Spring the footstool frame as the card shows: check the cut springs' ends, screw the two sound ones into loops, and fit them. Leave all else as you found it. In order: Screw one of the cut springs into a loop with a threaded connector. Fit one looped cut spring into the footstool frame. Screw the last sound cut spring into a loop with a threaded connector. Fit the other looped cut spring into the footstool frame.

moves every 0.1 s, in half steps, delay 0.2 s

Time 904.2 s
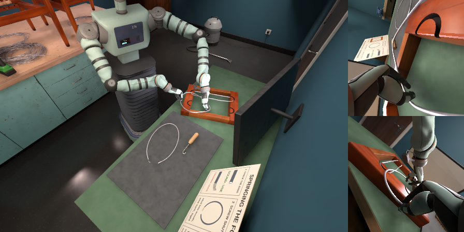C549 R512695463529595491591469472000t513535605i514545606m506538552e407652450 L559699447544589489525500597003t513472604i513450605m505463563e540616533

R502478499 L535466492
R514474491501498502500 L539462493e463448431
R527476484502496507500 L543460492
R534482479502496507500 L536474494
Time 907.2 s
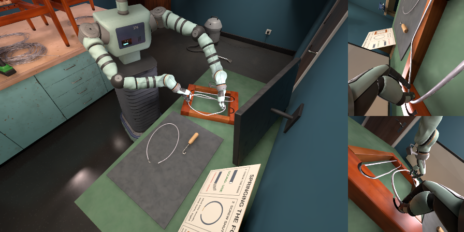C549 R524690456523597494594476476000t513536605i514545606m506538552e421642445 L582690442544589489525500597003t512472604i513450605m505463563e537603514

R476498515 L475498517 B512504501
R473498516i510459468 L473498516 B513505501
R472496520 L471496520 B514505500
R472496520 L472496520t500500499 B514505500
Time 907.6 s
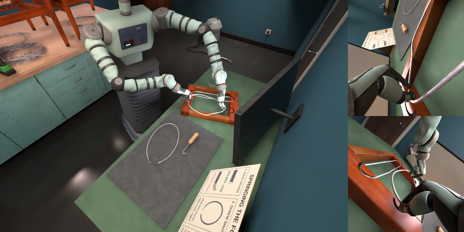C549 R524690456523597494594476476000t513536604i514545606m506538552e421644441 L582690442544589489525500597003t513472605i513450605m505463563e545601517

R473496518 L471498520 B515506500
R471498518 L469498519t499500499 B515506500
R471498518 L473498518 B515505500
R471496520 L471496520 B515505501
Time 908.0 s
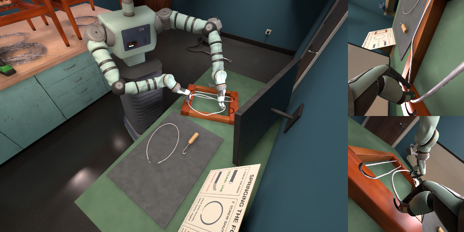C549 R524690456524597494594476476000t513536605i514545606m506538552e422648437 L582690442544589489525500597003t513472605i513450605m505463563e555601521

R471496520 L469496519 B515506501
R471498520e484506498 L472496520 B515506500
R473498518 L475498519 B514505500
R475498517 L473498516 B514505500
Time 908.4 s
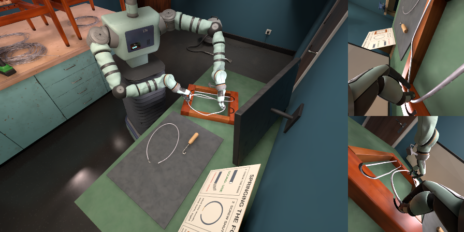C549 R524690456524597494594476476000t513535605i514545606m506538552e424651433 L582690442544589489524500597003t513472604i513450605m505463563e564602524

R473498516 L473496516 B513505500
R476496515 L476496515 B512504500
R478496515 L478498515 B511504501
R478496513 L478496513 B510504501
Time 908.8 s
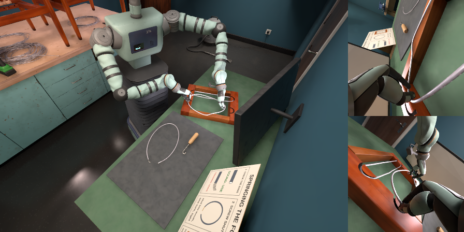C549 R524690456523597494594476476000t513535605i514545606m506538552e425653430 L582690442544589489524500597003t513472604i513450605m505463563e570603526

R483498512 L483496512 B509503500
R483498510 L485496511t498501500 B508502500
R486498507 L486496507t498501501 B507502500
R488496505i510459468 L488496505 B505502500
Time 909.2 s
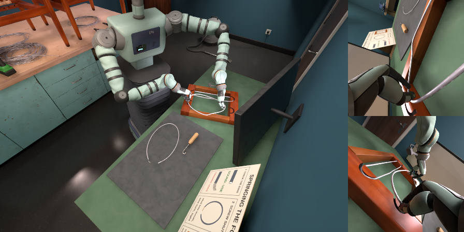C549 R524690457523597494594476476000t513535605i514545606m506538552e426655428 L582690442544589489524500597003t513472604i513450605m505463563e575604526

R490496506 L490498506 B504502500
L493496504
hold
R496496501 L496496501
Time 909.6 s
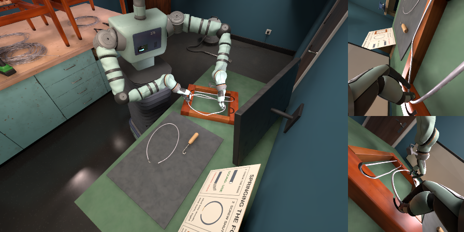C549 R524690456523597494594476476000t513535605i514545606m506538552e427656427 L582690442544589489524500597004t512473605i513450605m505463563e578605526

Lt500500499
hold
hold
hold
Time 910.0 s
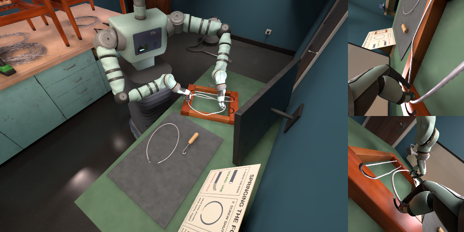C549 R524690456523597494594476476000t513535605i514545606m506538552e427656427 L582690442544589489524500597003t512472605i513450605m505463563e578605526

hold
R518498494 L518496494
R538498489 L538496487499500498500
R545498486 L545498484
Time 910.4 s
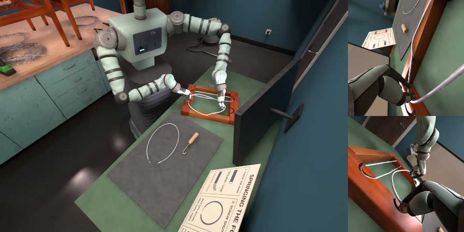C549 R524690456523597494594476476000t513535605i514545606m506538552e427656427 L582690442544589489524500597003t513472604i513450605m505463563e578605526

R546498487 L545498486499500496500
R540500487 L537500491498500493500
R533500492 L526502494498500491500t500499500
R529498493 L513502497
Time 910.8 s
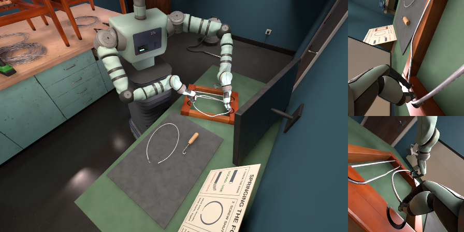C549 R534691453523597494594476476000t513536605i514545606m506538552e435653428 L592691439545588489524500597003t513472604i513450605m505463563e577604523

R527500492 L502502500
R524500494 Lt499500501
R522500495
R522498495e522486501
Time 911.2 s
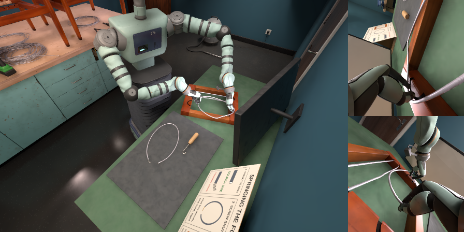C549 R542692452523597494594476476000t513536604i514545606m506538552e441651429 L596692438548587488524500597002t513471604i513450605m505463563e577606522

R520498495e520486501
R509498496e512492503 Lt500500499
Re504496501
hold
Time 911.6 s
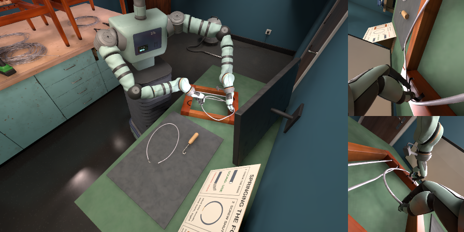C549 R547692450523597494594476476000t513536604i514545606m506538552e446649430 L596692438548587488524500597003t512472605i513450605m505463563e577606522

hold
hold
hold
hold
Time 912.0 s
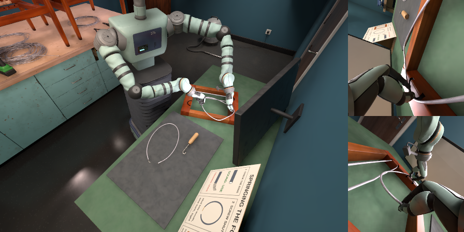C549 R547692450523597494594476476000t513536604i514545606m506538552e446648430 L596692438549587488524500597003t512472604i513450605m505463563e577606522

L498496500
L499496498
Ri510459469
hold
hold
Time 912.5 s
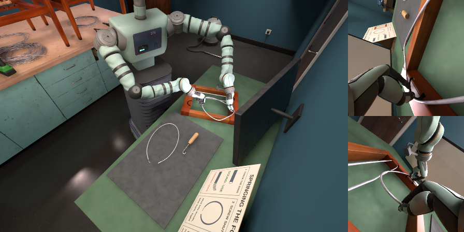C549 R547692450523597494594476476000t513536604i514545606m506538552e446648430 L596692437548587488524500597003t512472604i513450605m505463563e576606522

R485496504
R471494507 L500496502
R463492509 L500496502
R456494510
R458494510
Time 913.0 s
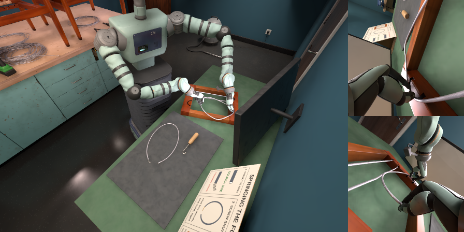C549 R545692451523597494594476476000t513536604i514545606m506538552e443650430 L596692437548587488524500597003t512472604i513450605m505463563e576606522

R463494509
R467494508
R473496508 Lt500501501
R478498507
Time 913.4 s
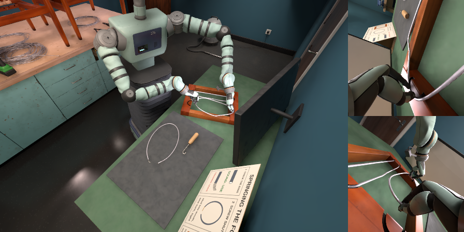C549 R536691453524597494594476476000t513536604i514545606m506538552e436653428 L596692438548587488524500597003t513472604i513450605m505463563e576606522

R481498504
R489496503
Lt499501500
Lt499502500
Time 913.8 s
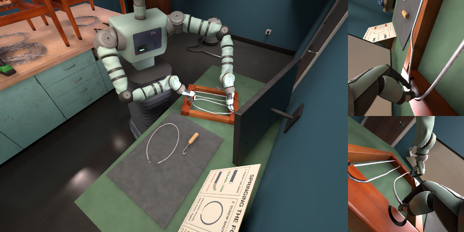C549 R531691454523597494594476476000t513536604i514545606m506538552e432655428 L596692438548587488524500597002t513471605i513450605m505463563e576606522

hold
Ri510459468
Li499499501
Lt498502501
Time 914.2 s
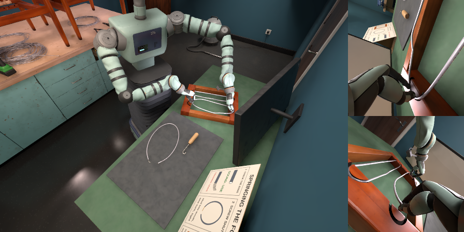C549 R531691454523597494594476476000t513536604i514545606m506538552e432655428 L596692438548587488524500597002t513471604i513450605m505463563e576606522

hold
Li499498500
hold
L500498500502500509500
L500498500506500518500t498503500
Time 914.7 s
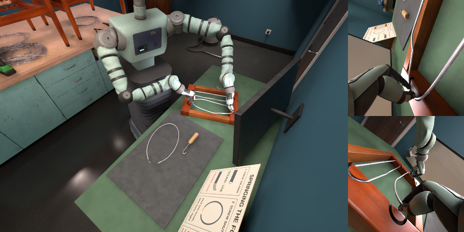C549 R531691454523597494594476476000t513536604i514545606m506538552e432655428 L596692438548587488524500597002t513471605i513450606m505463563e576606522

R496498499 L500498498505502522500
Re501494494 L502498499505500524500
L502500499506500524500i499497501
L504498499508500525500
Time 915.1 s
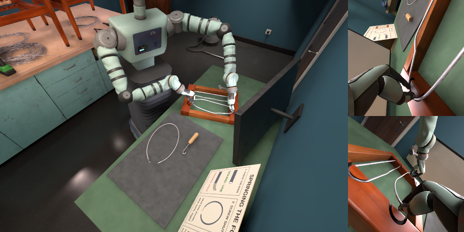C549 R531691454523597494594476476000t513536604i514545606m506538552e432655428 L596692437536593490525501597003t512472605i513450605m505463563e575600516

L505498497508500527500t500502500e471496443
L505500497508500527500i499496500
L504500499508500525500
L502498499506500524500
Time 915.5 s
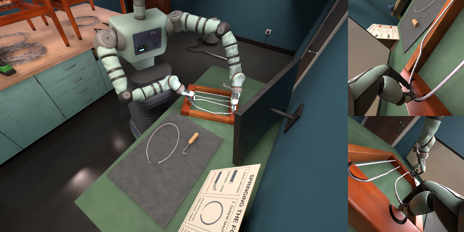C549 R531691454523597494594476476000t513536604i514545606m506538552e432654427 L597692437518598495525501597003t512473604i513451605m505463563e570594503

L502498500506500524500i499496501
L502498500505500522500t500496499i500502500m500500499
L500496500503500513500t501488497i501510497m500500497
Lt503481493i503516493
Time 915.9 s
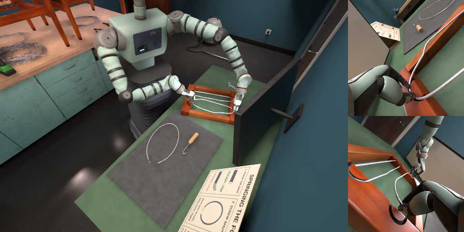C549 R531691454523597494594476476000t513536604i514545606m506538552e432654427 L598692437499600500525500597004t512473604i513449605m505463563e567601499

Lt500502501i499497501m500500501
Lm500500502
hold
hold
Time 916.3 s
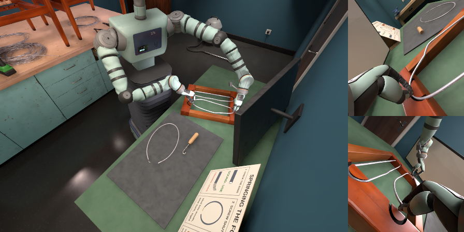C549 R531691454523597494594476476000t513536604i514545606m506538552e432654427 L598692437495600501525500597000t513467603i514454604m505463561e566605498

R495496503 L495496503489504502500e510516519
R495496505 L497496503479508503500i499498500
R496496507 L501496504476508505500i500498500e515536532
R496498507 L501496504476510505500t500503500i500497500
